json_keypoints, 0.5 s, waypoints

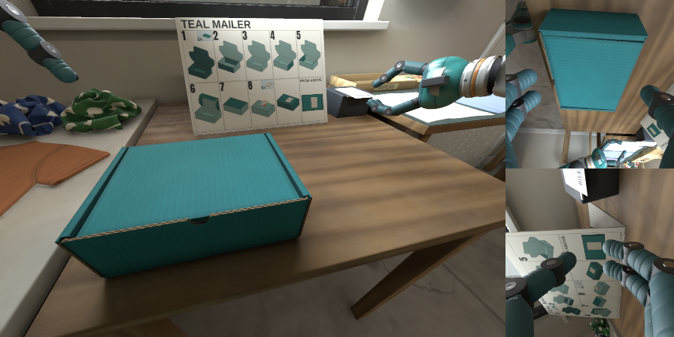R 572 -416 117, 90 26 -36, -39 6 -92, 25, tips 0 -22 146, 12 21 147, -12 21 147. L 392 146 204, 0 -41 -91, 100 1 -1, 100, tips 0 59 146, 12 -58 146, -12 -57 147. Base. Head -12 38. Camera 189 -18 236, 77 -16 -61, -21 -98 0
{"right": {"points": [464.3, -447.7, 159.8, 580.6, -417.8, 137.4, 562.9, -415.0, 95.6], "thumb": [0.0, -21.9, 145.7], "index": [11.5, 20.6, 146.7], "middle": [-11.5, 20.9, 146.6]}, "left": {"points": [392.6, 195.3, 313.5, 452.1, 146.0, 203.8, 332.0, 145.1, 204.8], "thumb": [0.0, 59.4, 145.5], "index": [11.5, -58.2, 146.4], "middle": [-11.5, -57.4, 146.6]}, "base": [0.0, 0.0, 0.000], "head": [-0.210, 0.662]}

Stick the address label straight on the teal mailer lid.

{"right": {"points": [503.3, -503.0, 100.5, 623.1, -480.6, 109.6, 617.6, -480.4, 63.7], "thumb": [0.0, -22.4, 145.5], "index": [11.5, 20.3, 146.1], "middle": [-11.5, 21.3, 146.7]}, "left": {"points": [392.7, 195.3, 313.5, 452.1, 146.0, 203.8, 332.2, 145.2, 204.8], "thumb": [0.0, 59.6, 145.0], "index": [11.5, -58.3, 146.3], "middle": [-11.5, -57.8, 146.6]}}
